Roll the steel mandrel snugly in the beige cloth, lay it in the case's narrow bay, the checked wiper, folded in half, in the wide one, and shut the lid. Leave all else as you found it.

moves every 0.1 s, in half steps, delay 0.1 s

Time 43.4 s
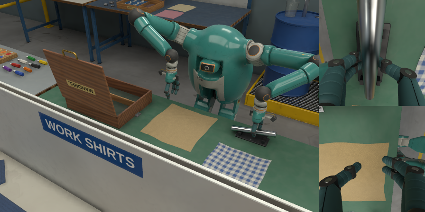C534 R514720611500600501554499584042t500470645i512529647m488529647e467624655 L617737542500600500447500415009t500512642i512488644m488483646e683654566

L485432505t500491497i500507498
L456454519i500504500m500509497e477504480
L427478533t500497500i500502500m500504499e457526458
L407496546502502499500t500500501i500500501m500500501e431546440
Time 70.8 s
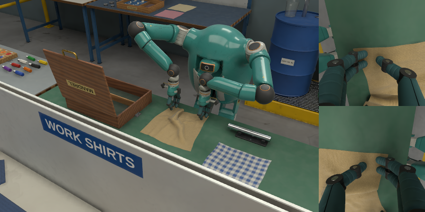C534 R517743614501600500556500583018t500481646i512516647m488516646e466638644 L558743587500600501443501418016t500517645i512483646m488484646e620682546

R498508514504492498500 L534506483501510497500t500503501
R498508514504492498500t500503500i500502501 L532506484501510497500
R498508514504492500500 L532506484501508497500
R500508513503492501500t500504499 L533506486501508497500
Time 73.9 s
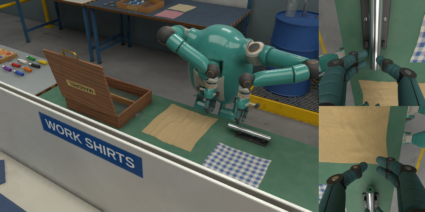C534 R567727579500600501551499586017t500483645i512517647m488516646e509636614 L601727555500600501443501418016t500517646i512484646m488483646e675656558

R586498429497504499500 L558502454497494499500
R578500436 L550506462497496499500
R565506451 L542508468500498500500
R550510462498502501500 L535510476
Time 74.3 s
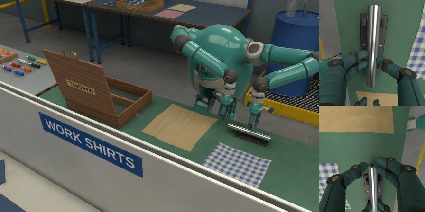C534 R585727564500600501553499585017t500483645i512517647m488516646e530645609 L614727545500600500447500415016t500517646i512484646m488483646e683650566

R540510472 L528508480
R526508481 L520506486
L510502493
R501502497
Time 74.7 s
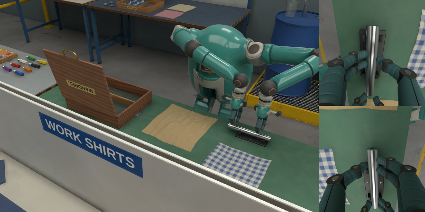C534 R595729558500600501554500584017t500483645i512517647m488516646e542652608 L620729540500600500447500415016t500517646i512484646m488483646e685648569

hold
hold
hold
R503502505t500496500i500504500m500504500 L500504500t500504500i500496500m500497500
R505506506t500488500i500512500m500512500 L498508501t500512500i500488500m500489500
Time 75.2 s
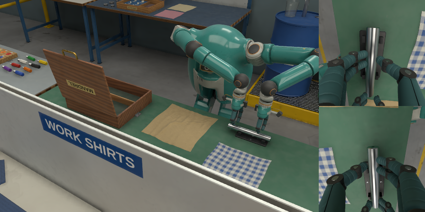C534 R595729558500600500554500584017t500483645i512517647m488516646e542652608 L621729540500600500447500415016t500517646i512484646m488483646e685648569

R504512505500498500500t500486500i500514500m500514500 L498512501t500514500i500486500m500486500
R503516501 L501514502
R500520500 L502520499
R500522500 L500524500
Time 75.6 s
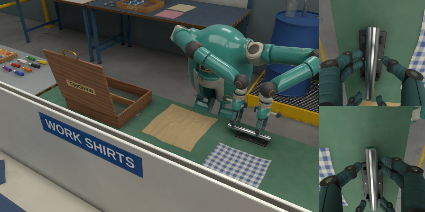C534 R595731559500600500553500585042t500470645i512529647m488529646e543653608 L620731540500600500447500415041t500530646i512472646m488472646e685649569

R500526500 L500526500
R500526500 L500526500
R500524500 L500524500
R500520500 L500520500
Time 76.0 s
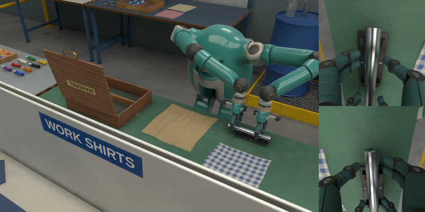C534 R595736559500600500553500585046t500468645i512531647m488531646e543657608 L620737540500600500447500415045t500532646i512469646m488469646e684651567

R500514500 L500512500
R500508500 L500506500
hold
L500502500
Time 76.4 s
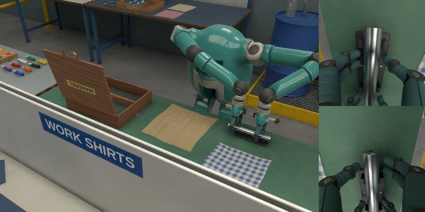C534 R596740559500600500553500585046t500468645i512531647m488531646e544659608 L620740540500600500447500415045t500532646i512469646m488469646e684653567

hold
hold
Rt500504500i500496500m500496500 Lt500495500i500504500m500504500
Rt500512500i500488500m500488500 Lt500488500i500512500m500512500
Ri500488500 Lt500487500
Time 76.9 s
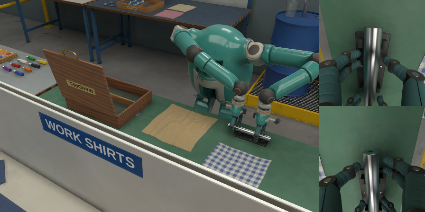C534 R595740559500600500553500585042t500470645i512530647m488529646e544659608 L620740540500600500447500415042t500530646i512471646m488471646e684653567

Rt500511500i500488500m500489500 Lt500494500i500511500m500511500
Rt500506498i500496499m500496499 Lt500495500i500505500m500505500
Rt500515494i500490496m500490496 Lt500494498i500503499m500503499
Rt500524488i500483492m500483492 Lt500483493i500510496m500510496
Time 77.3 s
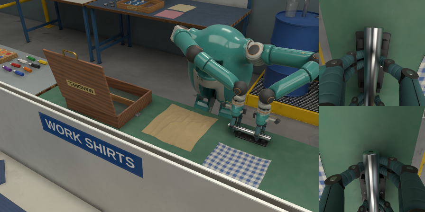C534 R595740559500600500553500585025t500478646i512520647m488520647e544659608 L620740540500600500447500415023t500521646i512480647m488480647e684653567

Rt500526487i500482492m500482492 Lt500475488i500518493m500517493
Rt500527487i500480492m500480492 Lm500517493
Li500518493m500518493
Lt500478490
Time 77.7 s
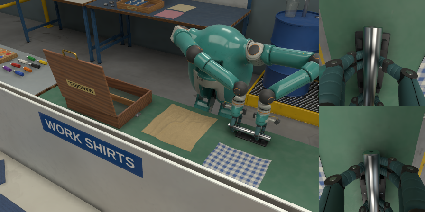C534 R595740559500600500553500585021t500480644i512519646m488519645e544659608 L620740540500600500447500415020t500518645i512481646m488481646e684653567

Ri500480492
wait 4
R501494502 L501494502
hold
hold
hold
R498492501 L498492501
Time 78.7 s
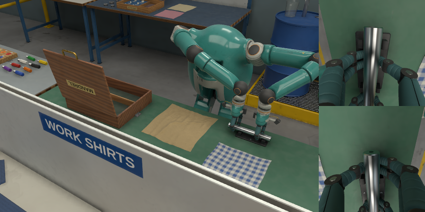C534 R596740559500600500553500585021t500481644i512519646m488519646e544659608 L621740540500600500447500415020t500518645i512481646m488481646e684653567

R498486501 L498486501
R500478500 L500476500
R501472502 L501468502
R501460502 L501456502
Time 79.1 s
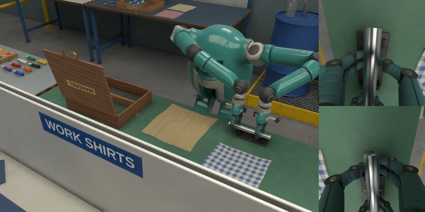C534 R595737559500600500553500585021t500481644i512519646m488519646e543657608 L620737540500600500447500415020t500518645i512481646m488481646e684652567

R500454500 L498452501
R500456500 L498454501
R500462500 L500460500499500498500
R500476500 L500474500
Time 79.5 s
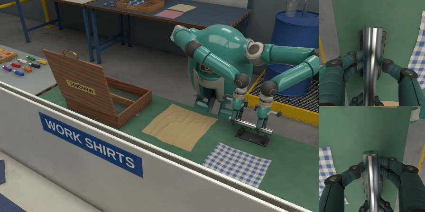C534 R595728559500600500553500585021t500481644i512519646m488519646e542652608 L620729540500600500447500415020t500518645i512481646m488481646e685648569

hold
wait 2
R499496503
hold
hold
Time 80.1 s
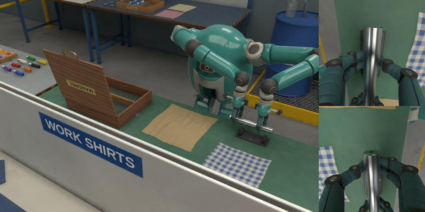C534 R595727559500600500553500585021t500481644i512519646m488519646e542651609 L620727540500600500447500415020t500518645i512481646m488481646e686648570

L498498501
hold
hold
hold
R482496509 L482494509
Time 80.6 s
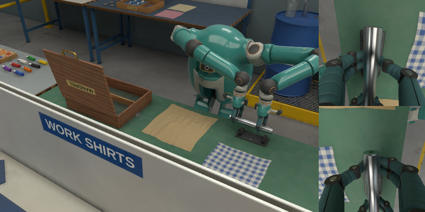C534 R595727559500600500553500585021t500481644i512519646m488519646e542650609 L620727540501600500447500415020t500518645i512481646m488481646e685648569

R461496517 L460494517
R433498526 L433496526
R414498533499500498500 L414496533e450534448
R405496537e402460514 L405496537500502500500e434534443
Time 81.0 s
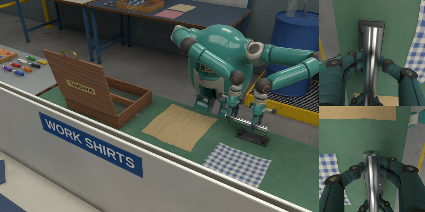C534 R588727562500600500553500585021t500481644i512519646m488519646e533647608 L613727543500600500447500415020t500518645i512481646m488481646e682652565

R406496539500502500500e410462521 L405494537e424536444
R407496538e415468526 L407494538e419538448
R407500541e414478529 L407498541500500500500e410538453
R406496539e416478534 L405496537e405532460
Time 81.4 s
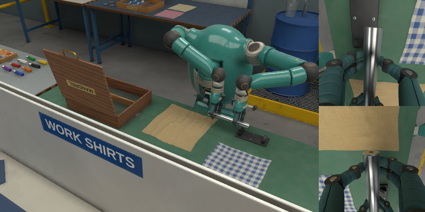C534 R567727570500600499554500584021t500481644i512519646m488519646e512639612 L592727551501600500446501416020t500518645i512481646m488481646e666660553

R405496537e421480539 L405494537e402528468
R406498539e423484542 L407496538500502500500e398526474
R406498539e425486548 L407496537e397520481
R406498539503502501500e429488550 L407496537e396518488
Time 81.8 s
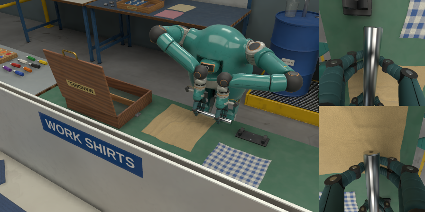C534 R547727577501600499554500584021t500481644i512519646m488519646e494635620 L572727559501600500446500416020t500518645i512481646m488481646e645667545

R406498539 L409496538t500479491i500519492e398514496
R410508539 L414506538e404516504
R419522539 L420518537e411518510
R432538538 L433536535e427526514
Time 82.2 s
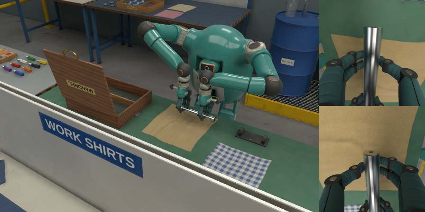C534 R527728585501600500555499584021t500481644i512519646m488519646e479633631 L552728567501600500445501416020t500518645i512481646m488481646e623671544

R448552534 L449552532e443534515
R468544522 L470544521e468528511
R486532511 L488532508e487518506
R497522504 L498522501e499512503
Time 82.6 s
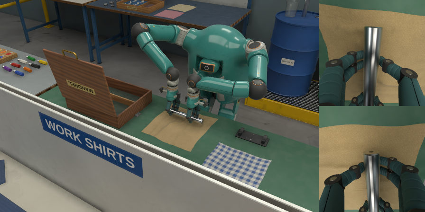C534 R515738592501600500555499584021t500481644i512519646m488519646e472638637 L540738574501600500445501416020t500518645i512481646m488481646e609677547

R501520502 L502520499t500479491i500518493e503512501
R501516502 L504514498e504508500
R500510500 L502508499m500517494e504504500
R500502500 L502500499t500478490i500517494e502500499
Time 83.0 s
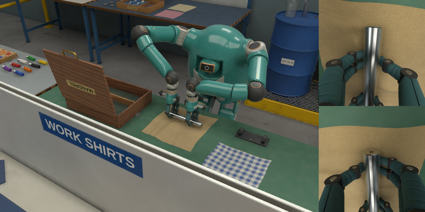C534 R515743592501600501555499584021t500481644i512519646m488519646e472641636 L539743574501600500445500416020t500518645i512481646m488481646e609680547

Le502500499
hold
hold
R500500500498500501500t500523489i500482493m500482493 L502504499t500481492i500514495m500514495
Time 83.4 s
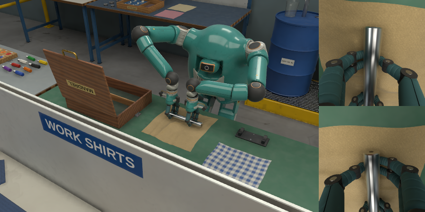C534 R515743592501600500555499584021t500481644i512519646m488519646e472641636 L539743574500600500445500416020t500518645i512481646m488481646e609680548

R500498500t500510496i500493498m500493498 L502502499t500493497i500505498m500505498
R500496500t500495500i500505500m500506500 L502500499t500507500i500494500m500494500
R500492500t500490501i500510501m500510501 L502496499t500512500i500490500m500490500
R500480500t500489501i500511501m500511501 L502484499t500513501i500489501m500489501
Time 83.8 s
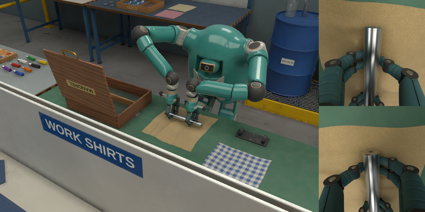C534 R515743592500600500555500584026t500478645i512521646m488521646e472641636 L539743574501600500445500416024t500520645i512479646m488479646e609680548

R500470500 L500470500t500512501i500491501
R500468500t500497500i500503500m500503500 L498464501t500504500i500497500m500497500
R500466500 L499462503t500500499
R503456505t500501500 L508454507t500498500i500502500m500501500
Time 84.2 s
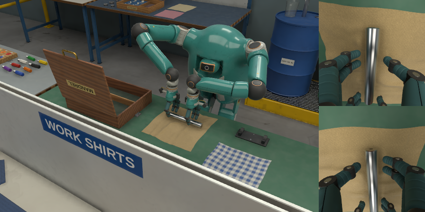C534 R515737592500600500555500584043t500469645i512530647m488530647e471638638 L539737574500600500445500416045t500532646i512470647m488470647e609677547

R507450514 L521450512i500501500
R517460534502500499500 L541462525
R525476550 L560480536
R530486561e500476518 L570490539502502499500
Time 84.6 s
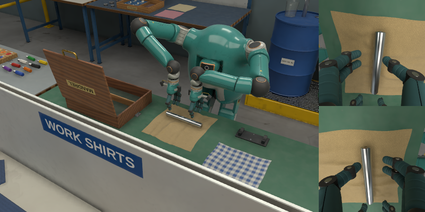C534 R517728597500600500555500584042t500470645i512529647m488529646e470632642 L546728578500600500445500416043t500530646i512471647m488471647e612673546

R530490561e498474519 L569490537
R523492551e500482513 L556492533502500499500
R515496535502500499500e497492508 L538496524
R508498516e499496503 L519498511
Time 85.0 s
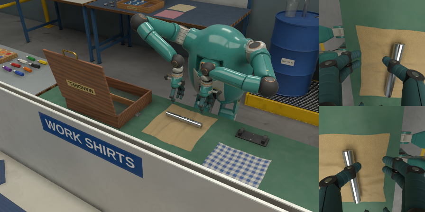C534 R522726609500600500555500584042t500470645i512529647m488529646e470628645 L559727585500600501445501417042t500530646i512471647m488471647e621672544

Re500498500
R500500500 L500500500
hold
hold
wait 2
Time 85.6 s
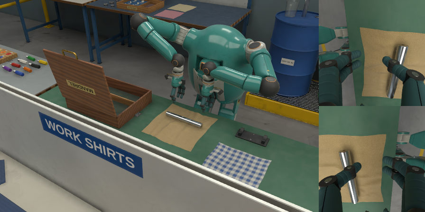C534 R523726611501600501555499584042t500470645i512529647m488529646e470627646 L560727586501600501445501417042t500530646i512471647m488471647e622672544

R499502498
hold
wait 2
R500520500 L499520498
R500542500 L497540495
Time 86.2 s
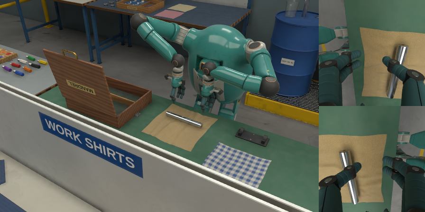C534 R523727610501600501555499584042t500470645i512529647m488529646e470628646 L560727586501600501445501417042t500530646i512471647m488471647e622672544

R500554500 L496552493
R502550499 L496550491
R500540500 L499540494e504516503
R500526500 L499526498500500500500
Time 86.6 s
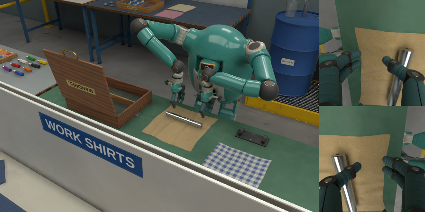C534 R523737610501600501555499584042t500470645i512529647m488529646e470634641 L560736585501600501445501416042t500530646i512471647m488471647e623678545

R500520500 L500520500
R500520500e503506492 L501522502
R500518500 L500518500
R500514500 L500512500
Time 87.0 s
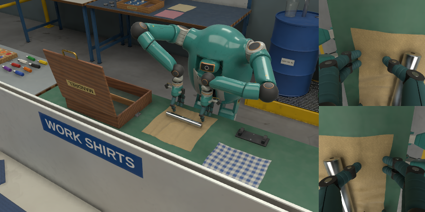C534 R523742610501600501555499584042t500470645i512529647m488529646e471637639 L560742585501600501445502416042t500530646i512471647m488471647e623680545

L501508502
hold
hold
R499506498t500505500i500496500m500496500 L499506498t500495500i500505500m500505500
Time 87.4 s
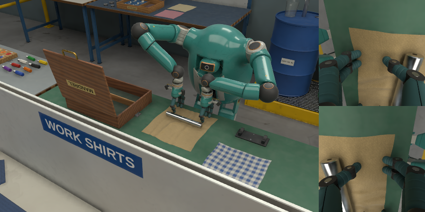C534 R523743610501600501555499584042t500470645i512529646m488529646e471638638 L560743584501600500445501416042t500530645i512471647m488471647e623680546

R496506497
R496506495 L498506496i500505500
Rt500505500i500496500m500496500 L498506496t500499500i500505500m500505500
R496506497t500505500i500496500m500496500 Lt500501500i500505500m500505500
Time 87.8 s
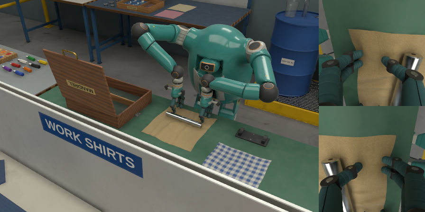C534 R523743610501600501555499584037t500472645i512528646m488527646e471638638 L559743584500600500445501416036t500528645i512475647m488474647e623680546

R496506497 L498506496i500505500m500505500
R496506497t500505500i500496500m500496500 Li500505500m500505500
R496506497502502499500t500505500i500496500m500496500 L497506495i500505500m500505500
R496506497t500505500i500496500m500496500 L496506493i500505500m500505500
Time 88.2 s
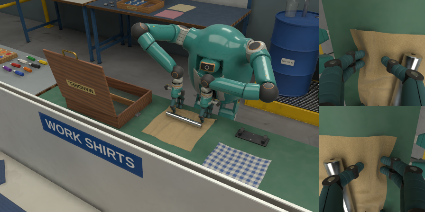C534 R522743609501600500555499584031t500476646i512525646m488523646e471638638 L559743584501600501445501416032t500528645i512479647m488478647e623680546

R497506499502500499500t500505500i500496500m500496500 Li500505500m500505500
R497508499t500505500i500496500m500496500 L496506493i500506500m500506500
R497508499t500505500i500496501m500496501 L496506493
Rt500499500i500496500m500496500 L496506493i500506500m500506500
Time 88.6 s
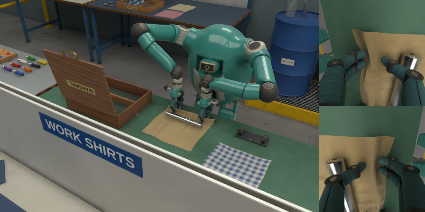C534 R522743608501600500555499583024t500479646i512521646m488519646e471638638 L559743583501600501445502417028t500527645i512483647m488482647e623680546

R497508499t500499500i500496500m500495500 L496506493i500506500m500506500
R496508497i500495500m500495500 L496506493i500506500m500506500
R496508495i500495500m500495500 L496506491i500506499m500506499
R496508495i500495500m500495500 Li500506499m500506499
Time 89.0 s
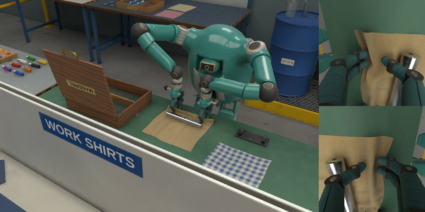C534 R522743608501600501555499583021t500479645i512518647m488516647e471638638 L558743583501600501445502417024t500528645i512487647m488487647e623680546

R493508495i500495500m500495500 L496506493i500506500m500506500
R493508495i500495500m500495500 L496506493i500505500m500505500
R495508494i500495500m500495500 L496506493i500505500m500505500
R494508492i500495500m500494500 L496506491i500506500m500506500
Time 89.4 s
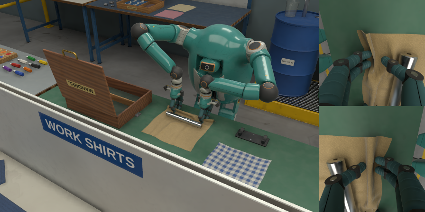C534 R521743608501600501555498583016t500480645i512514647m488513647e471638638 L558743582501600501445501417019t500528645i512492647m488492647e623680546

Ri500495500 Li500506500
R492508493i500495500m500499500 L496506493i500506500m500505500
Ri500495500 L496506493t500494499i500504498m500504498
Ri500494500 Lt500483495i500511494m500512494
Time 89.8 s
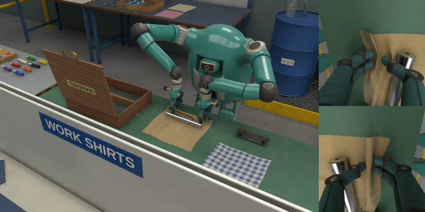C534 R521743607501600501555498583013t500480645i512510647m488510647e471638638 L557743581501600501445501417014t500528645i512497647m488497647e623680546

Rt500505498i500496498m500495498 L497506495t500473489i500518489m500518489
Rt500516494i500488494m500487494 Lt500474489i500518490m500518490
Rt500525488i500481490m500480490 Li500515492m500515492
Rt500523489i500482491m500481491
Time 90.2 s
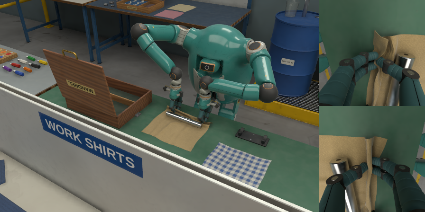C534 R520744607501600501555498583000t500488642i512503644m488503644e470639638 L557744581501600501445501417000t500516642i512504643m488504643e623680546

Lt500480491m500516491
Li500515491
Rt500519490i500485492m500485492
Li500516491
R500500500 Lt500479490
hold
R500498500
hold
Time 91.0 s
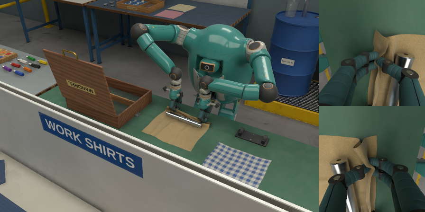C534 R520743606501600501555498583000t500490642i512501643m488501643e471639638 L557743581501600501445501417000t500516643i512505644m488505644e623680546

hold
hold
R500490500 L499490498
R499476498 L498476496
R494468492 L496466491
